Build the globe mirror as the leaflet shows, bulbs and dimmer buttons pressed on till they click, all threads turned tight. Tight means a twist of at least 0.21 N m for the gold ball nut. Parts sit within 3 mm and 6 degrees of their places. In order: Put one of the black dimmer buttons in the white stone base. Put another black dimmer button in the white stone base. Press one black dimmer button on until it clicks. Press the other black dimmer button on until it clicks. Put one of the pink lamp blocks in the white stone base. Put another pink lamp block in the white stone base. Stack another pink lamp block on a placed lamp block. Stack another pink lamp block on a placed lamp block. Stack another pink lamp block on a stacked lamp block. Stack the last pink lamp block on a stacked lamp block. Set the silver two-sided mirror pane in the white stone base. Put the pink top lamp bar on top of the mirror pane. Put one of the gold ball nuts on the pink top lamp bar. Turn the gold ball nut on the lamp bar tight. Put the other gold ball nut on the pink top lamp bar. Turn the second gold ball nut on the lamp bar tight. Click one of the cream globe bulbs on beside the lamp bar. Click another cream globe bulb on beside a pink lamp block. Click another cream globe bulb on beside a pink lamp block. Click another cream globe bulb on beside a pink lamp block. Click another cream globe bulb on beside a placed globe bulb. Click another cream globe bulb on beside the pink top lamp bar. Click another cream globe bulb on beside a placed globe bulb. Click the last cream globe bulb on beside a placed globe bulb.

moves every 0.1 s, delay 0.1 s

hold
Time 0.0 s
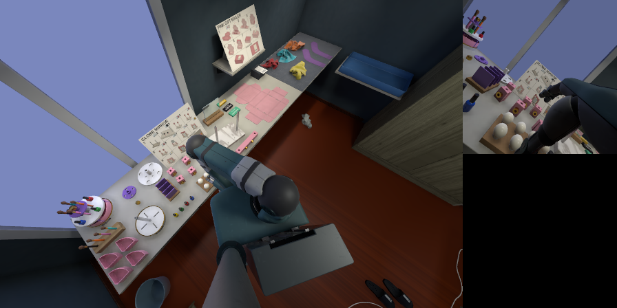C563 R471726312460588526432453556096t515488623i523605624m506606625e464630323 E484563

hold
Ri501500500
Ri502500500m501500500
Rm502500500
Rm502500500
hold
Ri501500500
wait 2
R495498506500501499500
R488496515499501498500
R479492525498502497500
R472488535496503495500
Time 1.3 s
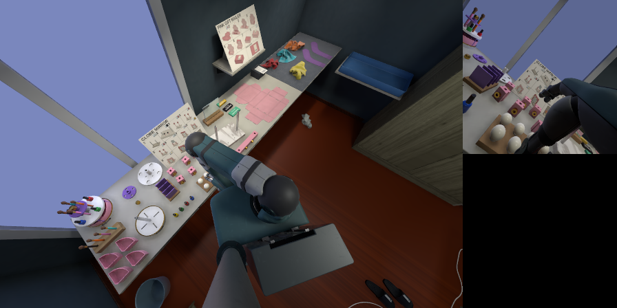C563 R468725316463589526432455558096t515488623i524605624m506606625e464620325 E484563

R469482541496504494500
R470477543496504494500
R474473542496504495500
R477468540496504495500
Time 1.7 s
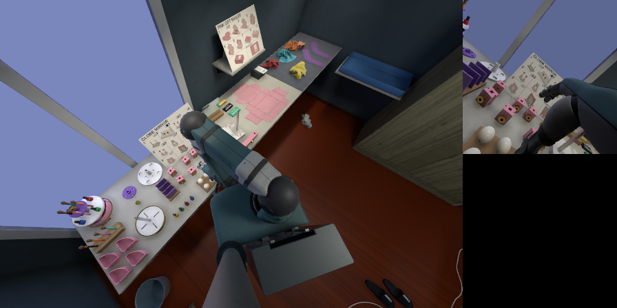C563 R454717334471593522432464564096t515488623i524605624m506606625e468592328 E484563

R481463538496503494500
R486459536496503494500
R490456533495504495500
R494453530495504495500
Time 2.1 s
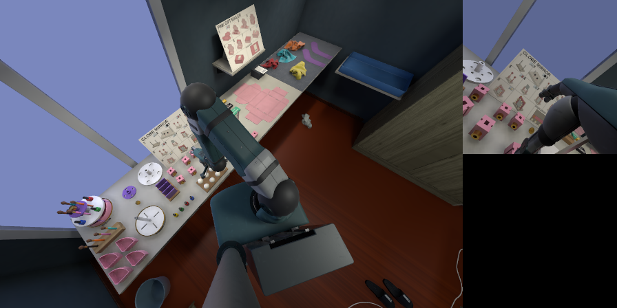C563 R447703348479596518433473569096t515488623i524605624m506606625e476572326 E484563

R498450526496503495500
R502448522496503495500
R506448517495503495500
R509447514495503495500
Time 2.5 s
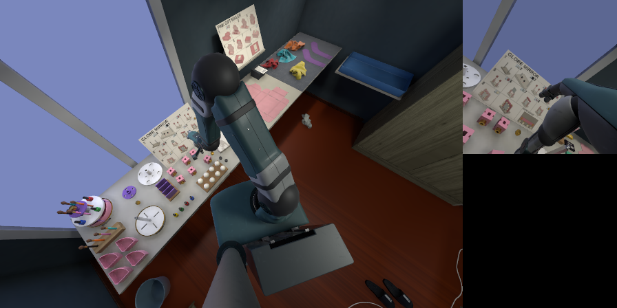C563 R446681359487598512435482574096t515488623i524605624m506606625e490550316 E484563

R512447510495503495500
R515447506496503496500
R518448502496503496500
R520450499495503496500
